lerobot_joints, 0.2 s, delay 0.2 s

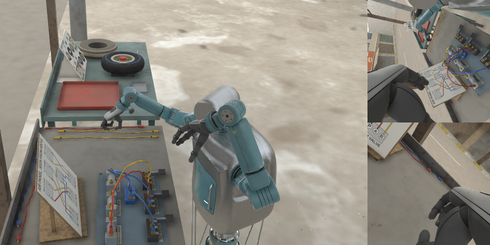R joints -3 62 44 101 63 -88 3, 401 -592 976, -5 1 -100, 97 -23 -5, 14, tips 18 27 106, 18 67 107, 6 44 74. L joints 149 54 -70 83 125 -102 -49, 387 277 1392, 58 5 -81, 0 100 6, 96, tips 15 12 123, 21 -106 124, 4 -106 125. Torso joints 263. Base. Camera 895 1330 2153, -37 -79 -49, -92 39 7
{"right_j1.pos": -3.1, "right_j2.pos": 62.4, "right_j3.pos": 44.5, "right_j4.pos": 101.2, "right_j5.pos": 63.2, "right_j6.pos": -88.1, "right_j7.pos": 3.1, "right_grip.pos": 14, "right_thumb_x.pos": 17.5, "right_thumb_y.pos": 26.7, "right_thumb_z.pos": 106.2, "right_index_x.pos": 17.6, "right_index_y.pos": 67.1, "right_index_z.pos": 107.3, "right_middle_x.pos": 6.5, "right_middle_y.pos": 43.7, "right_middle_z.pos": 74.2, "left_j1.pos": 149.0, "left_j2.pos": 54.2, "left_j3.pos": -69.9, "left_j4.pos": 82.9, "left_j5.pos": 125.1, "left_j6.pos": -101.8, "left_j7.pos": -48.9, "left_grip.pos": 100, "left_thumb_x.pos": 15.2, "left_thumb_y.pos": 12.0, "left_thumb_z.pos": 123.1, "left_index_x.pos": 21.2, "left_index_y.pos": -105.7, "left_index_z.pos": 124.2, "left_middle_x.pos": 4.1, "left_middle_y.pos": -106.3, "left_middle_z.pos": 125.3, "t1.pos": 263.5, "forward.pos": 0.0, "left.pos": 0.0, "turn_left.pos": 0.0}

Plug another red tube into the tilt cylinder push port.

{"right_j1.pos": -10.3, "right_j2.pos": 59.1, "right_j3.pos": 48.1, "right_j4.pos": 99.9, "right_j5.pos": 41.9, "right_j6.pos": -86.8, "right_j7.pos": 10.1, "right_grip.pos": 14, "right_thumb_x.pos": 17.5, "right_thumb_y.pos": 26.6, "right_thumb_z.pos": 106.2, "right_index_x.pos": 18.1, "right_index_y.pos": 67.5, "right_index_z.pos": 107.2, "right_middle_x.pos": 6.5, "right_middle_y.pos": 43.7, "right_middle_z.pos": 73.8, "left_j1.pos": 149.0, "left_j2.pos": 54.2, "left_j3.pos": -69.9, "left_j4.pos": 83.0, "left_j5.pos": 125.1, "left_j6.pos": -101.8, "left_j7.pos": -48.9, "left_grip.pos": 100, "left_thumb_x.pos": 15.2, "left_thumb_y.pos": 12.0, "left_thumb_z.pos": 123.1, "left_index_x.pos": 21.2, "left_index_y.pos": -105.7, "left_index_z.pos": 124.2, "left_middle_x.pos": 4.1, "left_middle_y.pos": -106.3, "left_middle_z.pos": 125.3, "t1.pos": 263.5, "forward.pos": 0.0, "left.pos": 0.1, "turn_left.pos": 0.0}
